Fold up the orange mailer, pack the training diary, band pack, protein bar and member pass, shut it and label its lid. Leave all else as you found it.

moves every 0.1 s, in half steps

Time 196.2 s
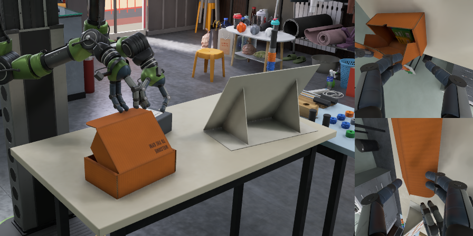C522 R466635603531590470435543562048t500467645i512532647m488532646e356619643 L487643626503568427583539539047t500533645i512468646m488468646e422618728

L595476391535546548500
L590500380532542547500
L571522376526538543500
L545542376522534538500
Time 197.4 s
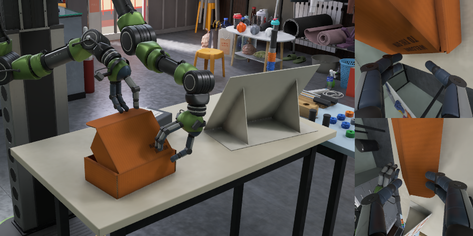C522 R466635603531590471435543562048t500467645i512532647m488532646e356619644 L498663580438569462567571520047t500533645i512468646m488468646e468596666

hold
hold
R502500499501502502500 L485506496504486518500
R503502501i500500501 L475512494507472534500
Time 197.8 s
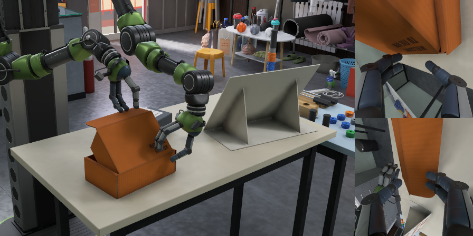C522 R466635603531590471435543563048t500467645i512533646m488532646e356619643 L497663580438568461566572521047t500533645i512468646m488468646e468596666

R502518504492502493500 L470514492512468536500
R496538506480502480500 L475512494513476525500
R494552505472500473500 L482506495512488512500
R495554504471498469500 L488500499506494504500
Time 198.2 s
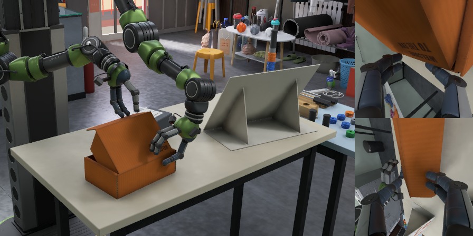C522 R467639603537585463440553560049t500467645i512533647m488532646e351619645 L493665578433560455548580535047t500533645i512468646m488468646e471593663

R501554497474498472500i500499500
R506554495479498479500
R513548490494498496500 Lt500500501
R516542486509498509500
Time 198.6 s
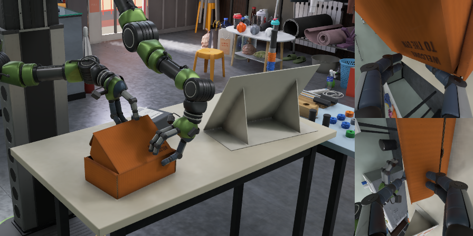C522 R468648602547575454446566552049t500467645i512533647m488532646e346619645 L492665578434560455548580536048t500533645i512468646m488468646e471592662

R514526487512500512500
R507514492508500507500i500498500
hold
Rm500500501 Lt500501500
